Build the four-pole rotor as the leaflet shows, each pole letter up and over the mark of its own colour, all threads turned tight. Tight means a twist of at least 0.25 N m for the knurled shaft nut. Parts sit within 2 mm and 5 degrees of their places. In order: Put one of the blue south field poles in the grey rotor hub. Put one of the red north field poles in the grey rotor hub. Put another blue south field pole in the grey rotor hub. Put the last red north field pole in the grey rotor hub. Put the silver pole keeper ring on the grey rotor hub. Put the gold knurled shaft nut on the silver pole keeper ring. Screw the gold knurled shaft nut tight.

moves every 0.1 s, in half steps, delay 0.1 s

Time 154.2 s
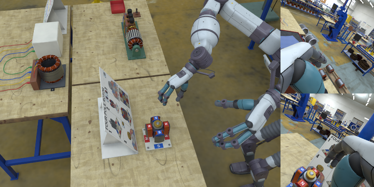C549 R534753456474593473416464459071t521512653i533603655m509604655e605700592 L557674368417551521522496598119t521514652i530370654m506370654e704650322

R532488533486496511500
R524494526489498510500e536526538
R513496514
R504500505496500502500
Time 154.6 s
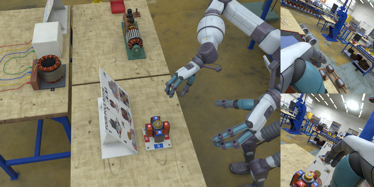C549 R541750463465586463421452461071t521512653i533603655m509604655e615709604 L557674368417551520522496598119t521514652i530370654m506370654e704650322

hold
hold
hold
hold
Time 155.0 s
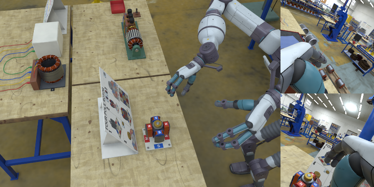C549 R542749464465585462422451462071t521512653i533603655m509604655e616709605 L557674368417552520522496598119t521514652i530370654m506370654e704650322

hold
hold
hold
hold
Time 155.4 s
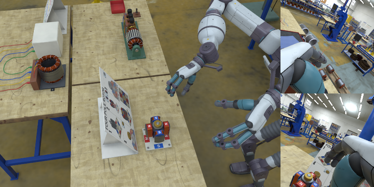C549 R542749464465585462422451462071t521512653i533603655m509604655e616709605 L557674368417552520521496598119t521514652i530370654m506370654e704650322

hold
hold
hold
hold
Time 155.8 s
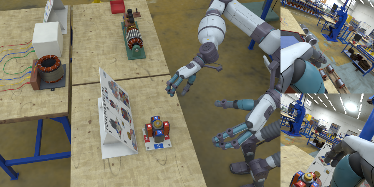C549 R542750464465585462422451462071t521512653i533603655m509604655e616709605 L557674368417552520521496598119t521514652i530370654m506370654e704650322

done
